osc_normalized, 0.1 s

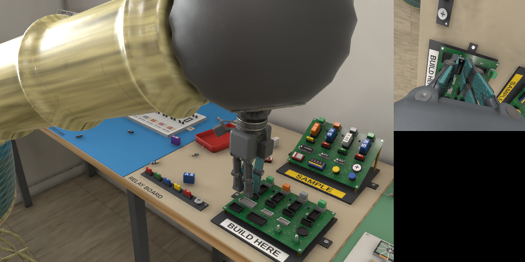R 576 -407 73, 0 1 -100, 99 10 0, 14. Base. Camera 55 -838 556, 58 67 -46, 76 -65 0

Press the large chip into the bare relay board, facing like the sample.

[-0.001, -0.010, -0.026, 0.000, 0.000, 0.000, 0.86, 0.000, 0.000, 0.000]
